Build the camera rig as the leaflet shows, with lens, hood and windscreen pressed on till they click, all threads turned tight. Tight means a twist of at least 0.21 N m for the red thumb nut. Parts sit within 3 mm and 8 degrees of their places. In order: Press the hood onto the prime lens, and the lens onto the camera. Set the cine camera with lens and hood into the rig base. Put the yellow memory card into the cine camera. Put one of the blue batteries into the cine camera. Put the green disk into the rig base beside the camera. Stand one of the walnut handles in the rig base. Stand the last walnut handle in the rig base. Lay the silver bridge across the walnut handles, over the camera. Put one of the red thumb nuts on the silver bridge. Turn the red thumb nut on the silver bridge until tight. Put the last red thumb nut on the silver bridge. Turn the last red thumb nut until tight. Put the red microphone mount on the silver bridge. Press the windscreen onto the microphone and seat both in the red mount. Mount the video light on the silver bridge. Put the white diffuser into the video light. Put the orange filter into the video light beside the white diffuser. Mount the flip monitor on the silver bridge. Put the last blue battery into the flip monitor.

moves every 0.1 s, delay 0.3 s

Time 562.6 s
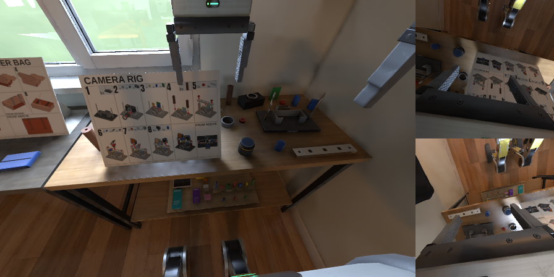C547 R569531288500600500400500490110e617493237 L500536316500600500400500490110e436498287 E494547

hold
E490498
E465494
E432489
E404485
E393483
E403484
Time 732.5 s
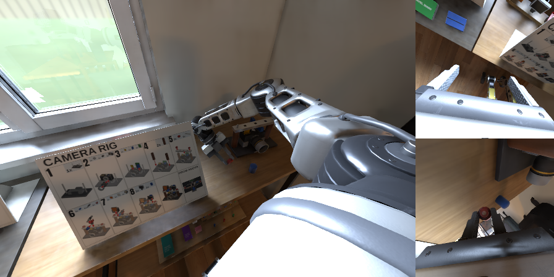C541 R524627344564571470573454550027e542546335 L389557246491599512577500564110e388511168 E460541

R505514483488493506500
R504510490495497503500
R502503497498499501500
R500500500
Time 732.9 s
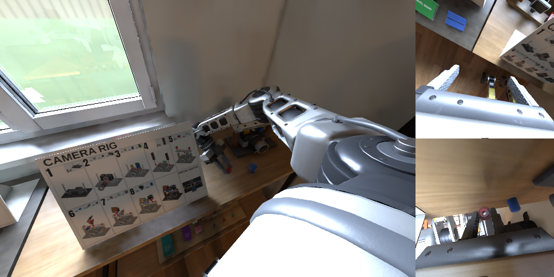C541 R523629335563565458562492578027e541551334 L389557246491599512577500564110e388511168 E460541

hold
hold
hold
hold
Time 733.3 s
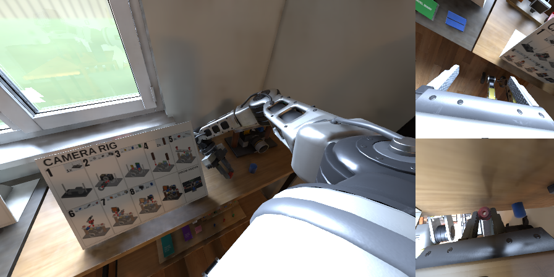C541 R524632331562564455558501581027e542553334 L389557246491599512577500564110e388511168 E460541

R500503500
R500505500501500500500
R500506501
R500506500
R500504500
hold
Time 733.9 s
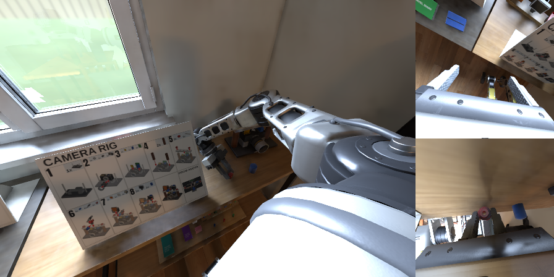C541 R524634332562565456558500581027e542553334 L389557246491599512577500564110e388511168 E460541

hold
R500501500501500501514
hold
hold
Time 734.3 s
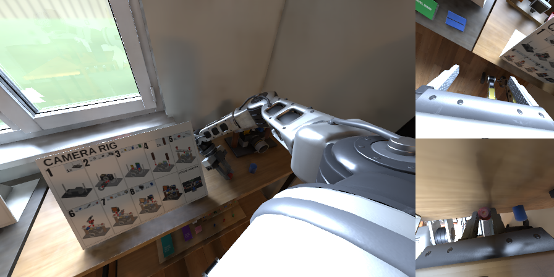C541 R524635332562565456558500581027e541554334 L389557246491599512577500564110e388511169 E460541

hold
R500500500
hold
R497496503
R492488507501500501500
R497483510505499507500
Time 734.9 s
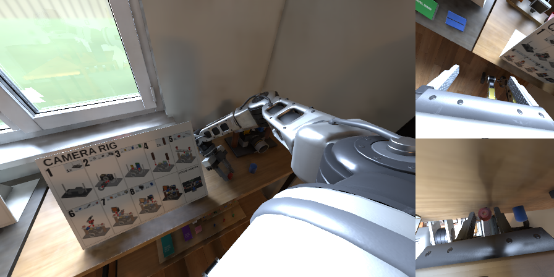C541 R524635332562565456558499581041e542554334 L389557246491599512577500564110e388511168 E460541

R512481510511499515500
R522476508513500519500
R521469506512500519500
R511459504510499516500
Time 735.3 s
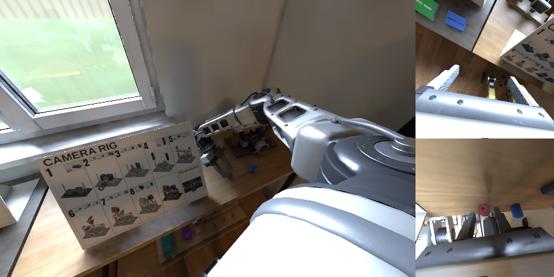C541 R522632334561567458558499582041e544550334 L389557246491599512577500564110e388511168 E460541

R500447501507498512500
R487444498505497510503
R474448495504496511500e507485495
R460462489505494513500
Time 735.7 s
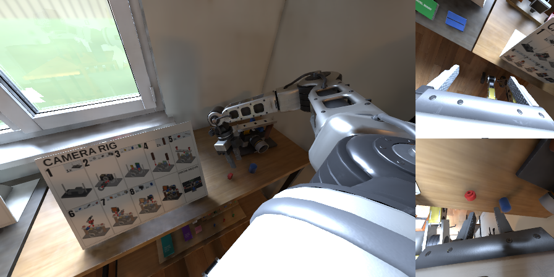C541 R530617337537589474557500582041e572539329 L389557246491599512577500564110e388511168 E460541

R447483481506494514500
R441497474507494514500
R442501469507494514500
R444501464507494514503e468497513
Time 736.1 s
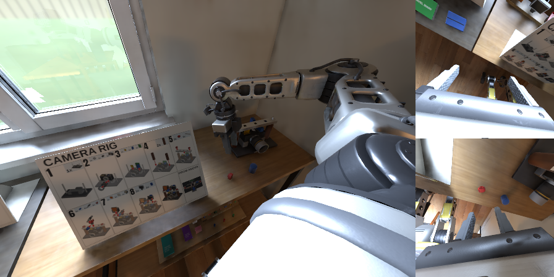C541 R522597336523596483553502585044e577533326 L389557246491599512577500564110e388511168 E460541

R445501462507494513500e461495513
R446501461507495512500e454496512
R448500461506496510500e446498509
R454500464504497507500e447498506
